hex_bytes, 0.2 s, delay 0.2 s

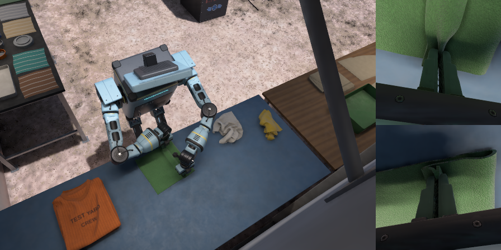R -73 1490 820, -3 100 -2, 82 4 57, 3. L 64 1489 634, -3 100 -3, 82 4 58, 4. Base. Camera 2323, 5 83 56, 100 -6 0

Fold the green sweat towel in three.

7FE8C26E1800800800F957FA8C06E6800800800FFF800800800
